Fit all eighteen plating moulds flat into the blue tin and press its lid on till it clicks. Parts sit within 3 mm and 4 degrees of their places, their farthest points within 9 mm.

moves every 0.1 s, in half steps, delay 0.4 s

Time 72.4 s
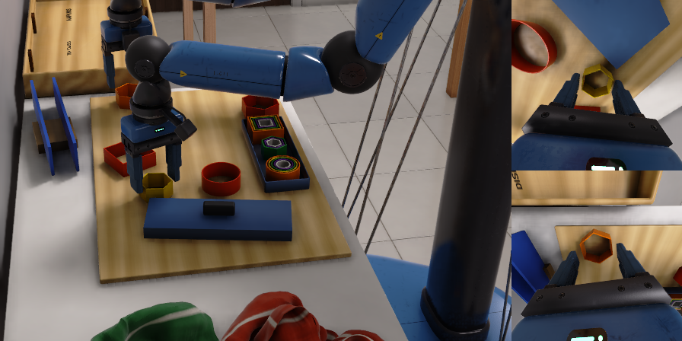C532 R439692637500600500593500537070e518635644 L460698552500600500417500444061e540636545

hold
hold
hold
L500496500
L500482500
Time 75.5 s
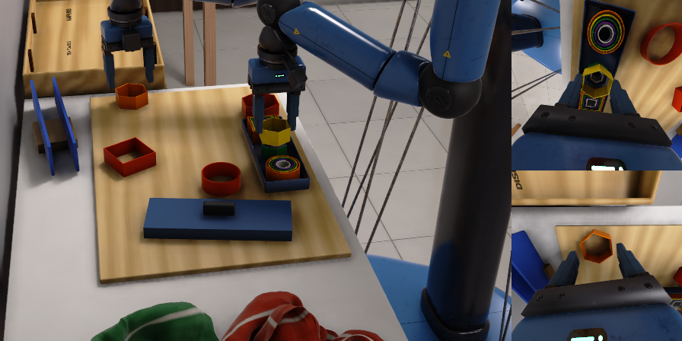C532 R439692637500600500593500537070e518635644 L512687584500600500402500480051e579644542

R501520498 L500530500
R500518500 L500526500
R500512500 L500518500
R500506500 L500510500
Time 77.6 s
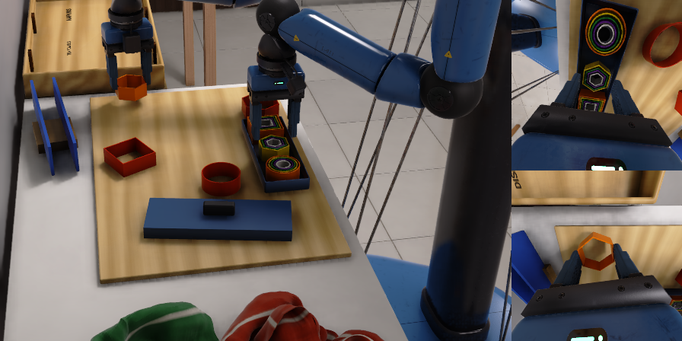C532 R438693637500600500593500537058e518635644 L512691584500600500402500480058e579644542

R572498449 L470498436
R580500443500504500500 L471500437
R584500440498506499500 L471500437
R584500440498506499500 L471500439
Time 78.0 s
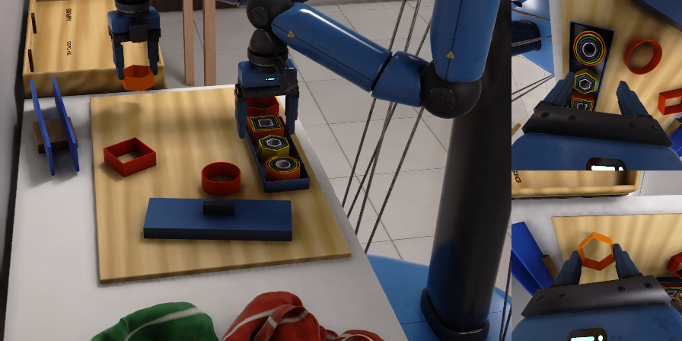C532 R444685633500600500594500535058e523637643 L507685574500600501402500480078e578644542

R583500442501504498500 L469500438
R581500441501504498500 L471500439
R581500441498506499500 L475500446
R582500439498506499500 L480498458
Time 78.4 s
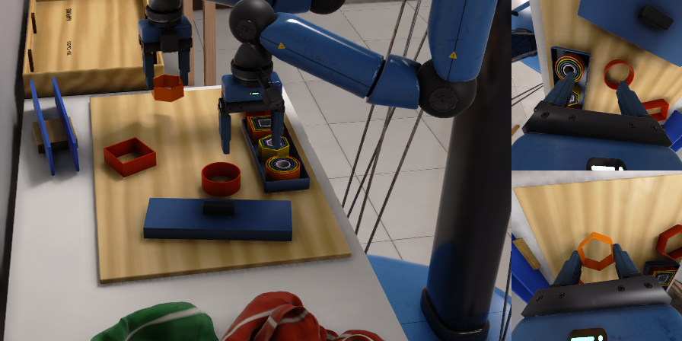C532 R461685621499600500595501531058e537642642 L500685560500600501402500480078e576644543

R582500439 L486498471
R582502439499504497500 L491498482
R584502440499506497500
R581504441500506500500
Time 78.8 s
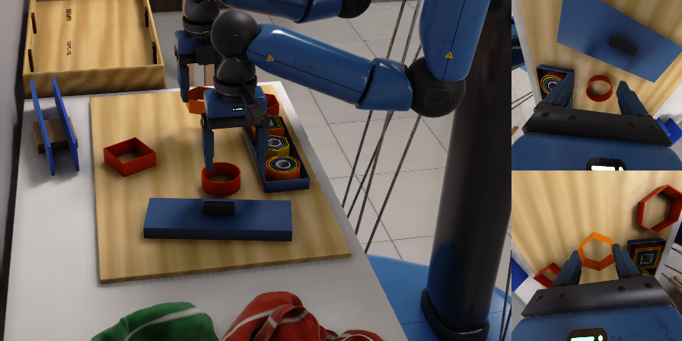C532 R480685608500600500596500527058e549644644 L494685547500600501402500480078e572644543

R570506449500506500500 L500500500
R557508459
R538508472499502497500
R522508482498502499500
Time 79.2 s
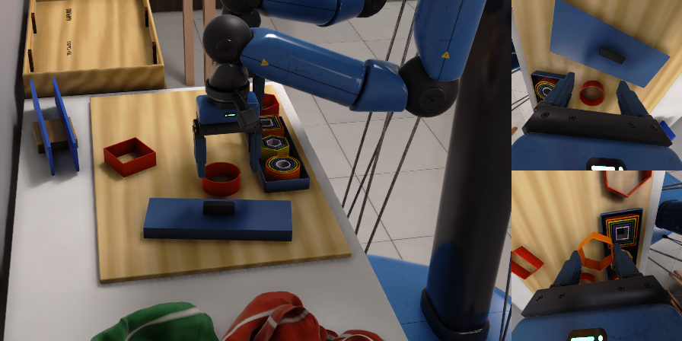C532 R498685594500600500597500523058e556644646 L492685542500600500402500480078e570644542

R509504490498502499500
R503502497
hold
hold
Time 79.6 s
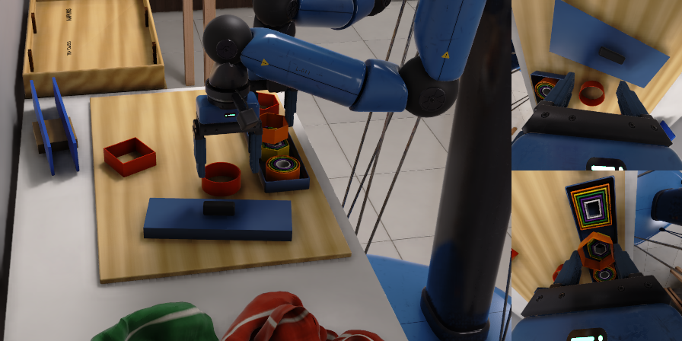C532 R510687586500600501598500521058e558644648 L492685542500600500402500480078e570644542

R500506500
R500514500
R500522500
R500530500
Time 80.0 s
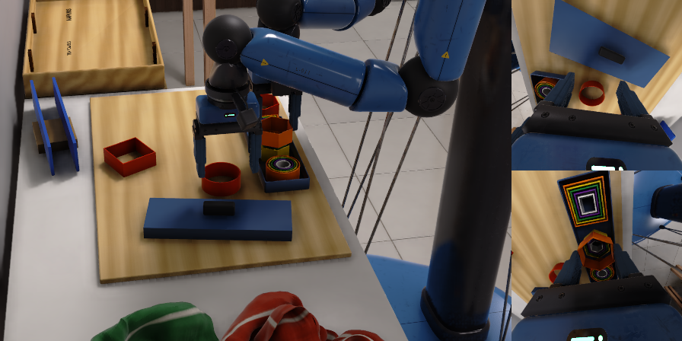C532 R512688584500600500598500519058e558644648 L492685542500600500402500480078e570644542

R500530500
R500526500
R500518500
R500510500500500500509
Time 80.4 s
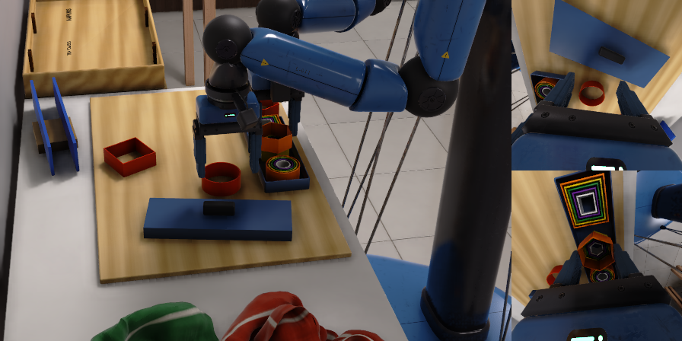C532 R512691584500600500598500520058e558644648 L492685542500600500402500480078e570644542

R500504500
hold
hold
R500496500
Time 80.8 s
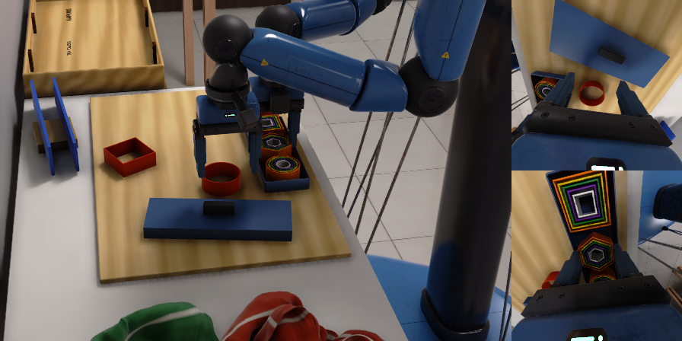C532 R512697584500600500598500520059e558644649 L492685542500600500402500480078e570644542

R500478500 L500500506
R497460501500500500511 L498500514
R484466503500494500500 L495500524
R467482506500488500500 L494500532
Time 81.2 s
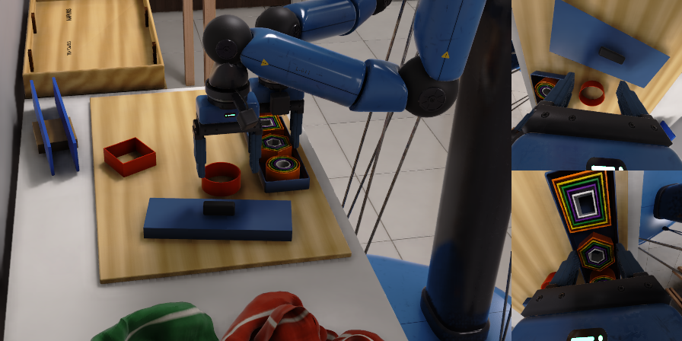C532 R512697584500600500598500520067e558644649 L492685542500600500402500480078e570644542

R442492511500484500500 L494500532
R425496512502484501500 L493498529
R411498510502484501500 L495498522
R401498507500482500500 L498500512
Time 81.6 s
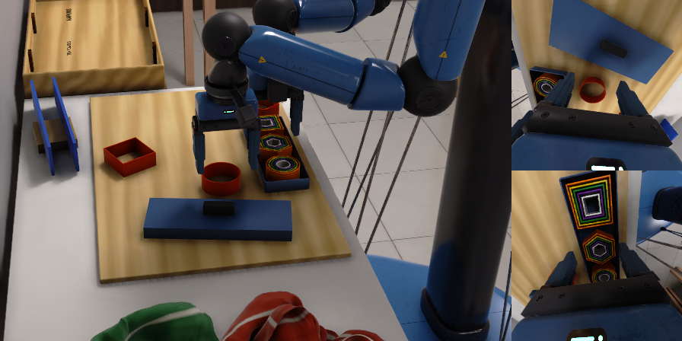C532 R510691585500600500597500523078e558644648 L491685546500600500402500480078e569644543

R399498500500482500500 L499500504
R399500494499484502500
R401500488499484502500
R403498482501482503500
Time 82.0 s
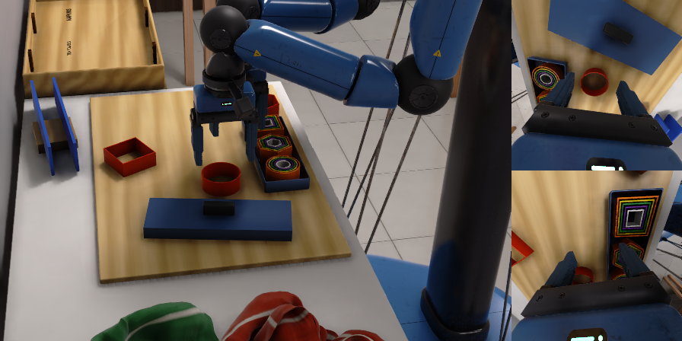C532 R492690587500600500594500535078e551644642 L490685552500600500402500480078e568644543

R403500474501482503500
R406502471500484500500
R421502471500484500500 L500500500
R435504474499484502500
